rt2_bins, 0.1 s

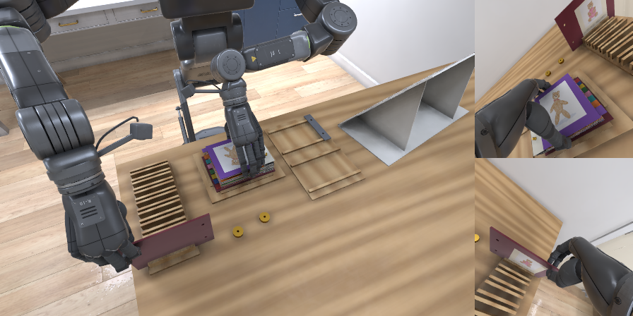R 673 -301 121, 0 0 -100, 100 10 0, 10, tips 15 34 124, 23 59 125, 6 59 125, -10 40 66, -21 39 60. L 475 -41 41, 0 1 -100, -100 -7 0, 96, tips 16 16 120, 21 -112 121, 4 -118 121, -13 -109 121, -28 -103 103. Base. Camera 870 -165 556, -59 18 -79, 30 96 0

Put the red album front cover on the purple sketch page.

0 128 128 128 128 128 128 253 128 128 128 128 128 128 128 128 128 128 128 128 128 128 128 128 128 128 128 128 128 0 128 128 128 128 128 128 128 128 128 128 128 128 128 128 128 128 128 128
